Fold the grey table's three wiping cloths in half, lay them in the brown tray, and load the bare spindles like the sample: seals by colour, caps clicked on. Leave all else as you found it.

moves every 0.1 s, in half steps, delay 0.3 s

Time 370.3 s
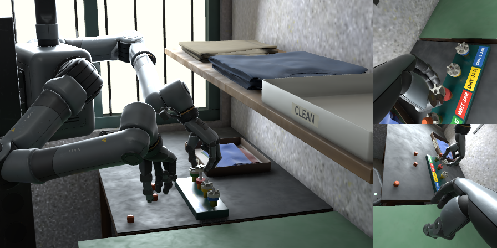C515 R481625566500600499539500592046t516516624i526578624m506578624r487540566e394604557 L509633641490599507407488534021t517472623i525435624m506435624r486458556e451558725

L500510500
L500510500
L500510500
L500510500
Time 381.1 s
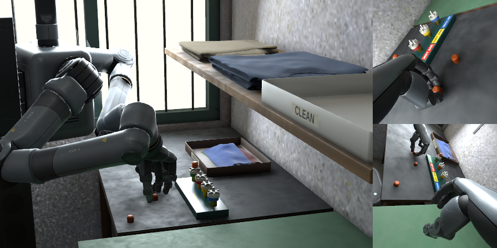C515 R481625566500600499539500592046t516516624i526578624m506578624r487540566e394604557 L471653655501600500406500534010t517467623i525440624m506443625r487460565e438575749

L500498500t501486496i499508498
L502492500m500508496r500500497
L502482498t501485495
L504470498i499508497r500499497
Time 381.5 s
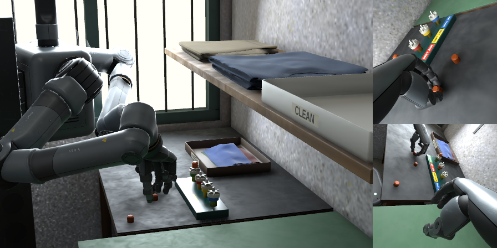C515 R481625566500600499539500592046t516516624i526578624m506578624r487540566e394604557 L471653655501600500406500534009t517467623i525440624m506444625r487460562e438575749

L506460498500502502500t501484495
L514454495r500499498
L523454492t501483495m500509496r500499499e511460491
L531456488i499509497r500499499
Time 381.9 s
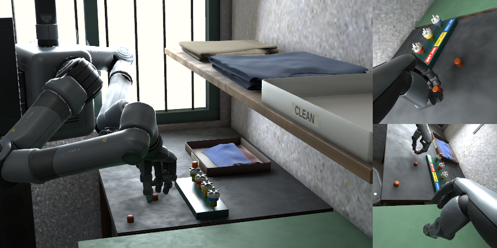C515 R481625566500600499539500592046t516516624i526578624m506578624r487540566e394604557 L472648655500600500406500534009t517467623i525440625m506444625r487459558e438573750

L539458487t502483494r500499499
L541460487
L543464487t502482493m500509495
L545472487i499510496
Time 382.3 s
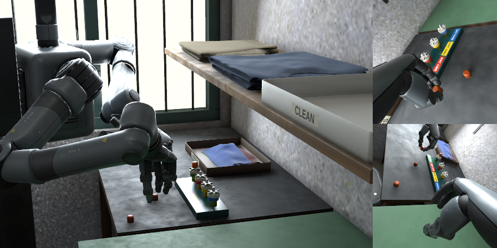C515 R481625566500600500539500592046t516516624i526578624m506578624r487540566e395604557 L477638653500600500406500535009t517467623i525440624m506444625r487458557e440565749

L551482490t502481493m500510495
L555494492
L555500494
L552502496e512496481
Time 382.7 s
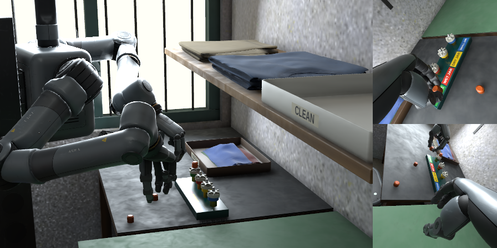C515 R481625566500600499539500592046t516516624i526578624m506578624r487540566e394604557 L488631650499600500406499534008t517467623i525440624m506444624r486457556e443560744

L544502495
L534502497
L522502498
L512500499
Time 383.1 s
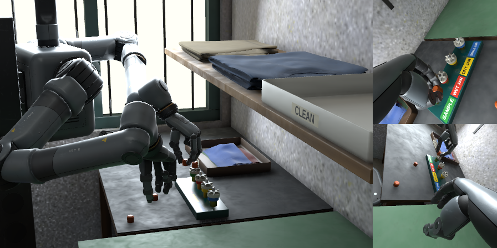C515 R481624566500600499539500592046t516516624i526578624m506578624r487540566e394604557 L500631649499600500406499535008t517467623i525440624m506444624r486457556e445559740

hold
hold
hold
L500500498
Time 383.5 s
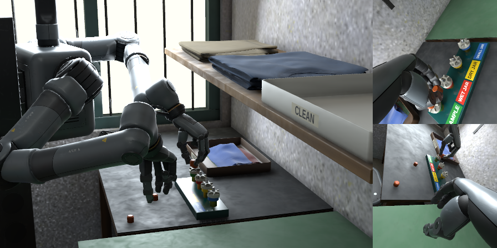C515 R481625566500600499539500592046t516516624i526578624m506578624r487540566e394604557 L503632648500600500406500534008t517467623i525440624m506444624r486457556e446560739

L504500496500500498500
L507500492498500496500
L509500491
L509500489496500496500
L511500487496500494500
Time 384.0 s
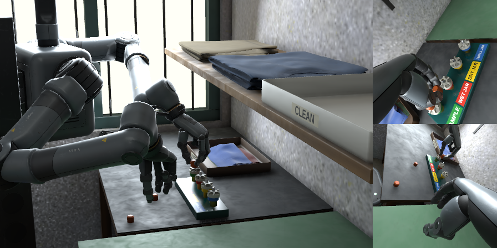C515 R481625566500600500539500592046t516516624i526578624m506578624r487540566e394604557 L504632647501600500406501534008t517467623i525440624m506444624r486457556e446560738

L513500487496500494500
L513500487496500496500
L511502489496500496500
L507504492
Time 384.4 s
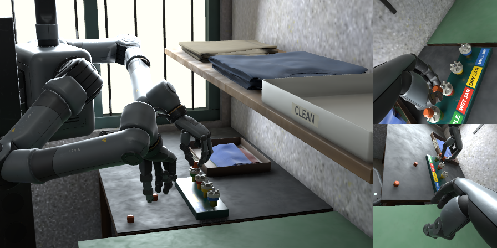C515 R481625566500600499539500592046t516516624i526578624m506578624r487540566e394604557 L506632645504600498406505534008t517467623i525440624m506444624r486457556e447562737

L502506494
L500506498
hold
hold
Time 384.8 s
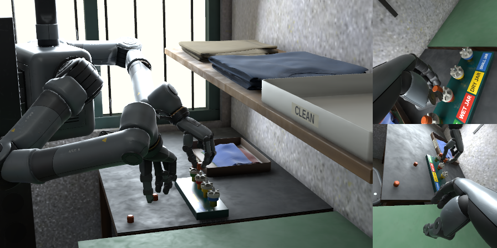C515 R481625566500600499539500592046t516516624i526578624m506578624r487540566e394604557 L508632642506600496406507534008t517467623i525440624m506444624r486457556e448564735

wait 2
L502500500
L502502500
L502504500t501482494m500509496
L500504500
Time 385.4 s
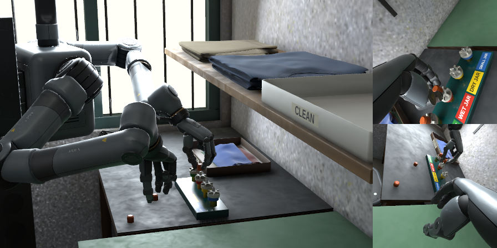C515 R481625566500600499539500592046t516516624i526578624m506578624r487540566e394604557 L508633642506600496406507534008t517467623i525440624m506444624r486457556e448565735

L500506500
L500506500
L500506500
L498506500
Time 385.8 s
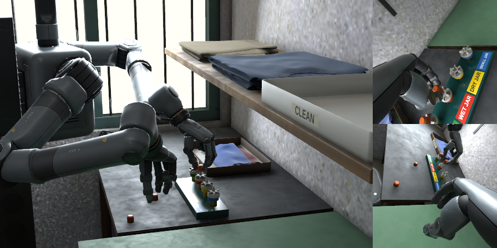C515 R481625566500600499539500592046t516516624i526578624m506578624r487540566e394604557 L508634642506600496406507534008t517467623i525440624m506444625r486457556e448565735

L500508500
L500506500e502500496
L500506500e502498496
L500504500e500504500
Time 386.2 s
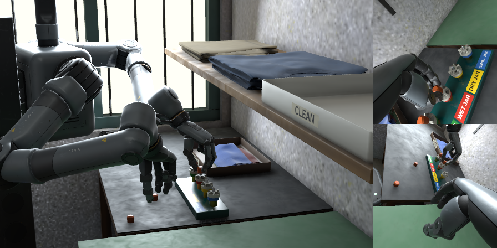C515 R481625566500600499539500592046t516516624i526578624m506578624r487540566e394604557 L508635642506600496406507534008t517467623i525440624m506444625r486457556e448566735

L500506500e498504502
Le498502502
L500506500500498498500
hold
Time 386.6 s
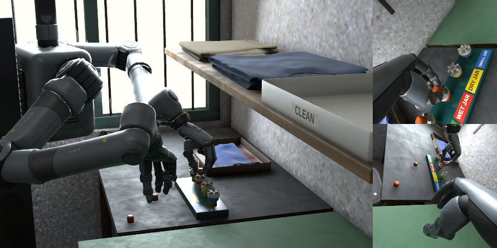C515 R481625566500600500539500592046t516516624i526578624m506578624r487540566e395604557 L508636642507600496406508534008t517467623i525440624m506444625r486457556e448566735

L500500500500500500500
hold
hold
hold
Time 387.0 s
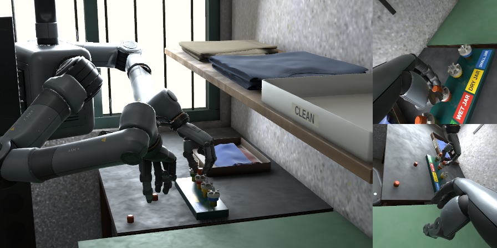C515 R481625566500600500539500592046t516516624i526578624m506578624r487540566e394603557 L508636642507600496406508534008t517467623i525440624m506444625r486457556e448567735

hold
hold
L500502500t503477491i499512495m500511494
L500506500t505465483i499518492m500517490
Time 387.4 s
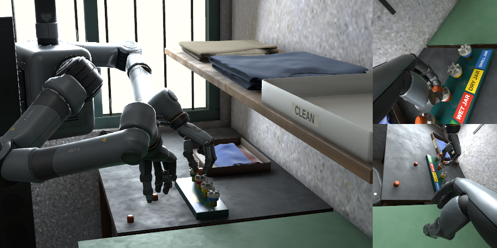C515 R481624566500600499539500592046t516516624i526578624m506578624r487540566e394603557 L508636642507600496406508534008t517467623i525440624m506444625r486457556e448567735

L500512500t505464482i498519492m500518490
L500516500t505463482i498520492
L500518500
L500520500
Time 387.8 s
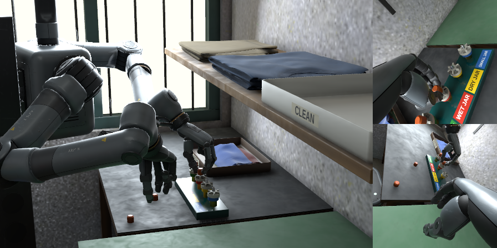C515 R480624566500600499539500592046t516516624i526578624m506578624r487540566e394603557 L508636642507600496406509534007t517466623i525440624m506445624r486457556e448567735

L500520500
L500522500
L500524500
Lt506463481i499518492m500517490
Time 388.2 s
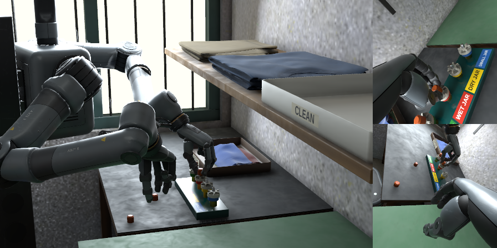C515 R480624566500600499539500592046t516516624i526578624m506578624r487540566e394603557 L508637642508600495406509534006t516466623i525441624m506446624r486457556e448568735

hold
hold
L502508500500500502500
L500512500
L500510500500500502500
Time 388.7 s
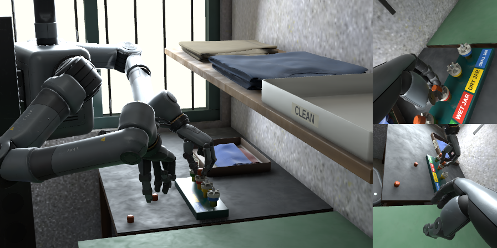C515 R480624566500600499539500592046t516516624i526578624m506578624r487540566e394603557 L508637642508600495406509534006t516466623i525441624m506445624r486457556e448568735

L500506500
hold
hold
L500500500
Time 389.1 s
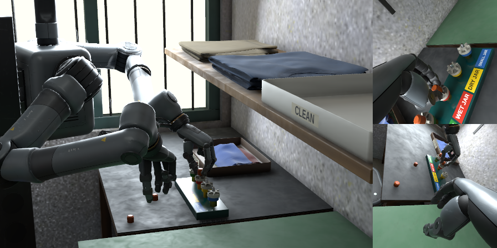C515 R480624566500600499539500592046t516516624i526578624m506578624r487540566e394603557 L508637642507600496406508534006t516465623i525441624m506445624r486457556e448568735

L500494500
hold
hold
hold
Lt502480493i499510497m500509496
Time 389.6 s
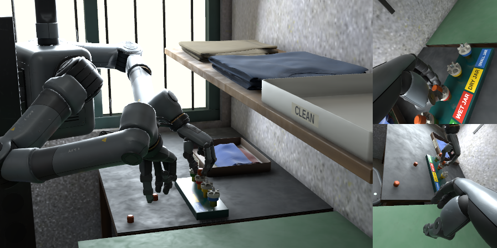C515 R481625566500600499539500592046t516516624i526578624m506578624r487540566e394603557 L508637642507600496406508534007t517465623i525440624m506445624r486457556e447568735

Lt500501500i500501500m500501500
Li500499500m500499500
Lt500501500i500499500m500498500
Lt500500499i500498499m500498499
Lt500501499i500497499m500497499
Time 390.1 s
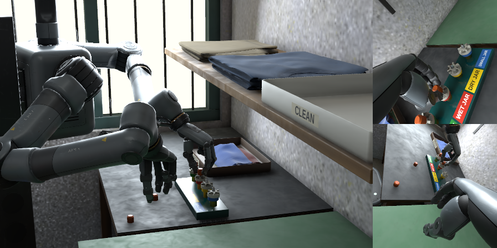C515 R481624566500600499539500592046t516516624i526578624m506578624r487540566e394603557 L508636642507600495406508534011t517468623i525439625m506444625r486457556e447568735

Lt500507500i501491500m500488500r500501504
Lt500515500i501486501m500480500r500502506
L500500500t500512501i501490501m500485501r500503507
Lt500507500m500493500r500501506
Lr500500504
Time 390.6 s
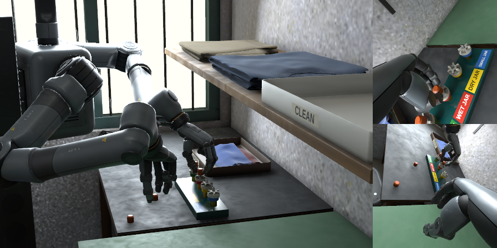C515 R481624566500600499539500592046t516516624i526578624m506578624r487540566e394603557 L508636642507600495406508534017t517470623i525435624m506439624r487458557e447568735

hold
Lt500500501r500500502
Lr500500501
hold
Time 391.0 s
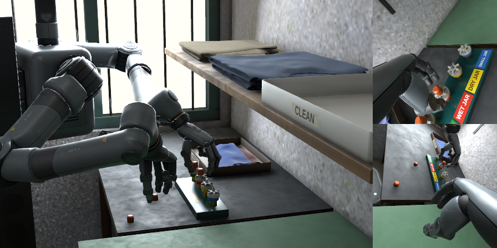C515 R481625566500600499539500592046t516516624i526578624m506578624r487540566e394603557 L508636642507600495406508534040t517482623i526425625m506425624r487460565e447567735

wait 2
L500490500t500502500i500498500m500498501
L498480500
L494472500
L486468497
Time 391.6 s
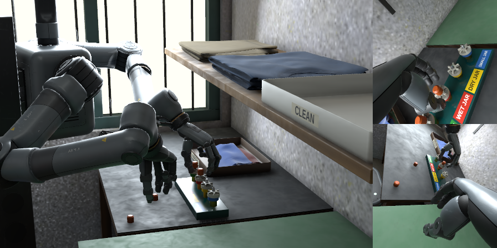C515 R481625566500600499539500592046t516516624i526578624m506578624r487540566e394603557 L508636642507600495406508534040t516482624i526425625m506425624r487460567e447568735

L470476494502500502500e502476500
L451488488504500504500
L441496485506500506500
L439502483506500506500
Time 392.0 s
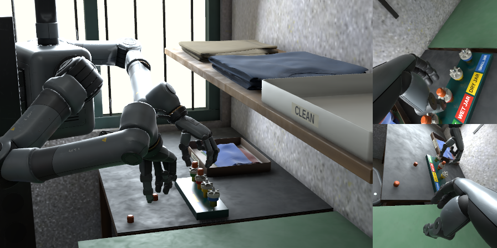C515 R481625566500600499539500592046t516516624i526578624m506578624r487540566e394603557 L506630642507600495406508534044t516483624i526423625m506423625r487460567e447565736

L439508485504500504500
L439514485502500504500e505504492
L441522487502500504500
L445528488
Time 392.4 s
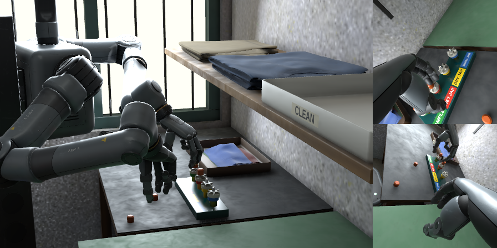C515 R481625566500600500539500592046t516516624i526578624m506578624r487540566e394603557 L492630638503600499406503534044t516483624i526423625m506423625r487460567e448563735

L447534488502500502500
L451536488
L463538491500500502500
L476540496e503518488
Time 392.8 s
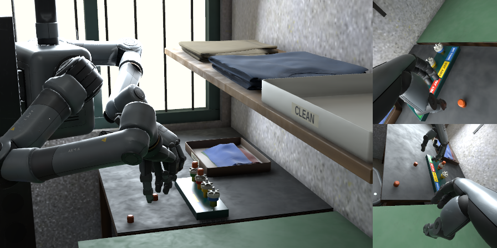C515 R481625566500600500539500592046t516516624i526578624m506578624r487540566e394603557 L481635636501600500406501534044t516483624i526423625m506423625r487460567e448565734

L486534497e500516494
L492524497e500512496
L496512500e500506498
hold
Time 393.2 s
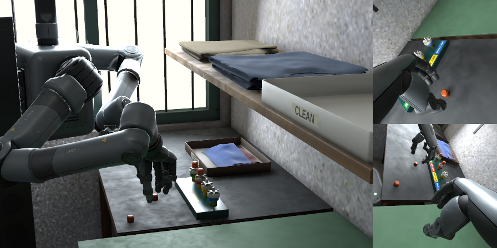C515 R481624566500600499539500592046t516516624i526578624m506578624r487540566e394603557 L473644634500600500406500534044t516483624i526423625m506423625r487460567e449571731

hold
L500500500
hold
L500508500
L500514500
L500516500
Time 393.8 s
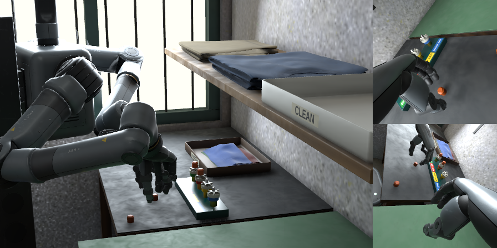C515 R481625566500600499539500592046t516516624i526578624m506578624r487540566e394603557 L473646634500600500406500534044t516483624i526423625m506423625r487460567e449572731

L502516500
L502518500
L500516500500502500500
L500510500
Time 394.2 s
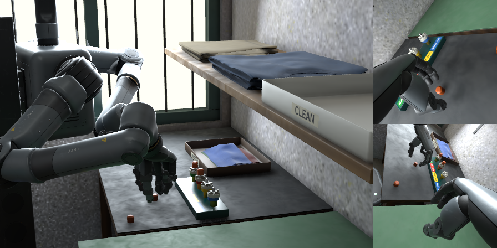C515 R481625566500600499539500592046t516516624i526578624m506578624r487540566e394603557 L473649634500600500406500534044t516483624i526423625m506423625r487460567e449574730

hold
hold
hold
hold
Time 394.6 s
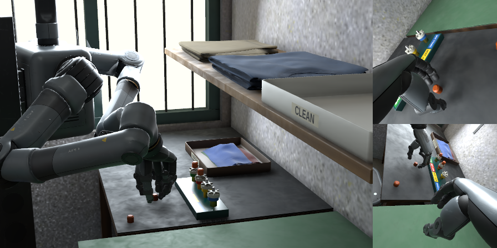C515 R481625566500600499539500592046t516516624i526578624m506578624r487540566e394603557 L473651634500600500406500535044t516483624i526423625m506423625r487460567e448575730

L498502500
L498504500
L500506500500498500500
L500506500
L498504500
L498504500
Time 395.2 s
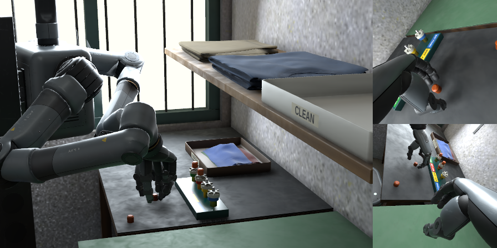C515 R481625566500600499539500592046t516516624i526578624m506578624r487540566e394604557 L473652634500600500406500535044t516483624i526423625m506423625r487460567e448575730

L500502500
hold
hold
Lt500496500i500503500m500504500
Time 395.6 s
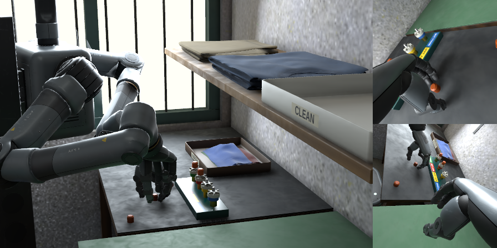C515 R481625566500600499539500592046t516516624i526578624m506578624r487540566e394604557 L473653634500600500406500534044t516483624i526423625m506423625r487460567e448576730

Lt500494500i499505500m500506500
Lt500494500i499505500
Lt500494500i499506500m500506500
Lt500495500i499506500m500506500
Lt500495500i499506500m500506500
Lt500495500i499506500m500506500
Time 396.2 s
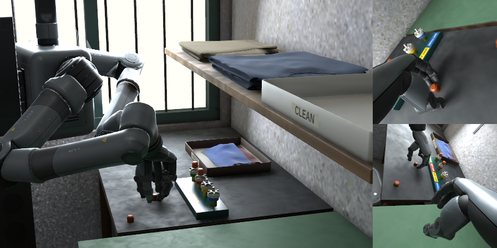C515 R481625566500600499539500592046t516516624i526578624m506578624r487540566e394604557 L473653634500600500406500534035t516479624i526427625m506428625r487460567e448576730

Lt500495500i499506500m500506500
Lt500494500i499506500m500506500
Lt500494499i499506499m500506499
Lt500494499i499506499m500506499
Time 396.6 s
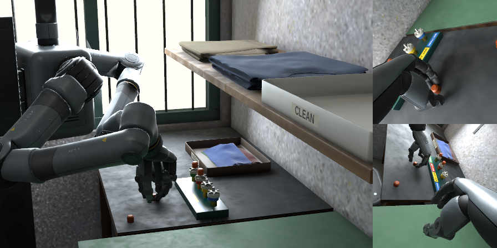C515 R481625566500600499539500592046t516516624i526578624m506578624r487540566e394604557 L473653634500600500406500534022t516473624i525434625m506435625r487460567e448576730

Lt501497499i500502499m500502499
Lt501490497i500504499m500504498r500500499
Lt502482494i499508497m500507496r500500497
Lt502478492i499511496m500510495
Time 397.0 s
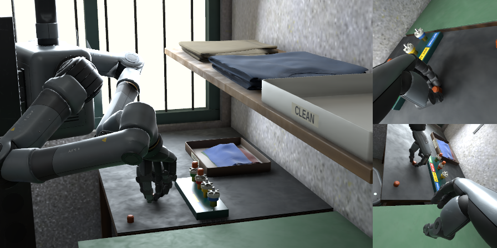C515 R481625566500600499539500592046t516516624i526578624m506578624r487540566e394604557 L473653634500600500406500534011t516469624i525441625m506441625r487460567e448576730

Lr500500497
Lr500500497
Lr500500497
Lr500500497
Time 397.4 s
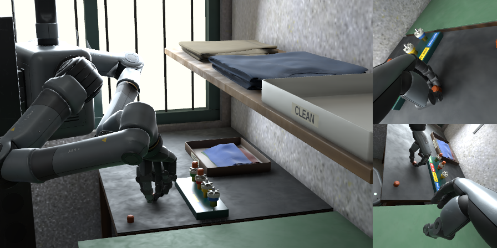C515 R481625566500600499539500592046t516516624i526578624m506578624r487540566e394604557 L473653634500600500406500534009t516466623i525441625m506442624r487460564e448576730

hold
Lr500499497
L500498500
R498500502500498500500 L500492500500502500500
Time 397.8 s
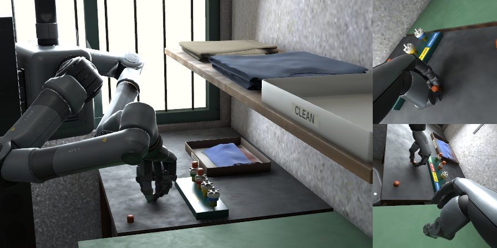C515 R481625566500600499539500592046t516516624i526578624m506578624r487540566e394604557 L473653634500600500406500534008t516466623i525441624m506442624r487460560e448576730

R496500504 L502482500r500499498
R493500508500496500500 L502470498500504500500
R491500511500492500500 L506462498500506500500e504466506
R487504517500490500500 L514456499500506500500
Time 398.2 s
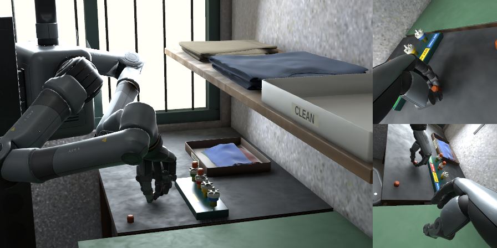C515 R480625566500600499539500592046t516516624i526578624m506578624r487540566e394603557 L473652634500600500406500535008t516466623i525441624m506442624r487459558e448576730

R484508523502490502500 L524456500500506500500
R480510529502488502500 L534458497
R477512534500486500500 L540462497
R475514536500486500500 L542464497
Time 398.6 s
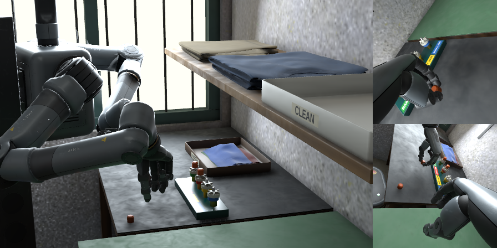C515 R478625569500600500533500594046t516516624i526578624m506578624r487540566e393604558 L475643634500600500408500538008t516466623i525441624m506442624r487458556e449570731

R475514536500486500500 L544464497
R475514538500486500500 L546468498
R475516538500486500500 L548476498e505478490
R473520540500484500500 L548486498
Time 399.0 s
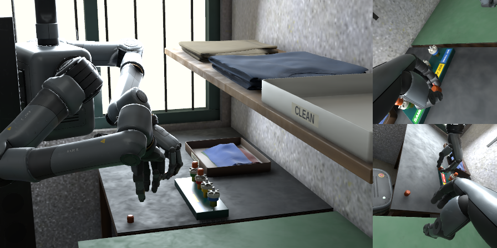C515 R473628577500600500524500597046t516516624i526578624m506578624r487540566e390604561 L484635633500600500408500539008t516466623i525441624m506442624r487458556e449565731

R471522540500484502500 L552494500
R471524542502484502500e482506525 L552502500
R471524540502484500500e480506527 L552502500
R475528538500486500500 L544502499
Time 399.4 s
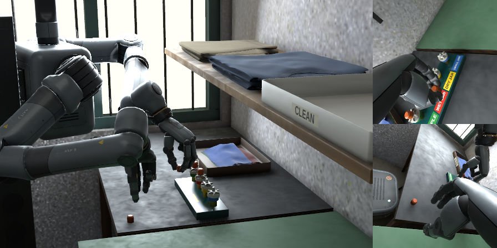C515 R467632585501600500512500599046t516516624i526578624m506578624r487540566e385603565 L494631633500600500408500539008t516466623i525441624m506442624r487458556e450561729

R477532532500490500500 L534502501
R484536523 L520502500
R489536515500498500500 L508500501
R493530510
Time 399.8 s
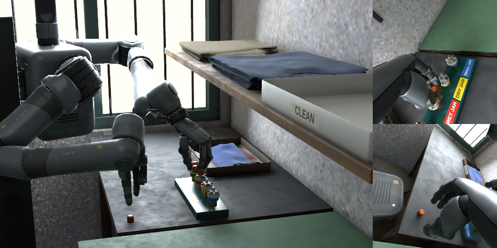C515 R462638594500600500501500600046t516516624i526578624m506578624r487540566e381604571 L505631632500600500408500539008t516466623i525441624m506442624r487458556e451561726

R496522506
L500500500
R500504500
hold
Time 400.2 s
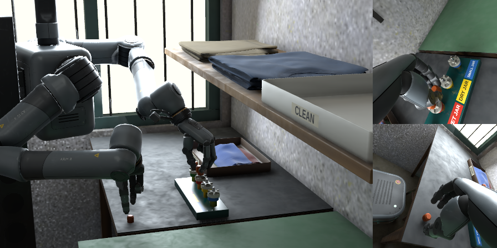C515 R459645597500600500500500600046t516516624i526578624m506578624r487540566e378603575 L507631633500600500408500539008t516466623i525441624m506442624r487458556e451562725

hold
L502500498
L504500494
L507500490
L509502489498500502500
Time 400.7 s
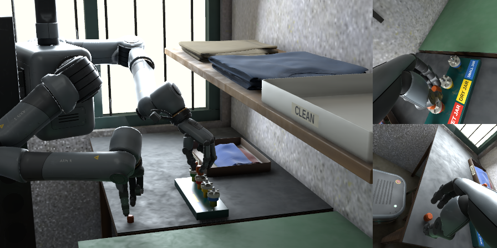C515 R459646597500600500500500600046t516516624i526578624m506578624r487540566e378603575 L507631633500600500408500539008t516466623i525441624m506442624r487458556e451562725

L511502487
L511502485
L511502483500500502500
L511502483
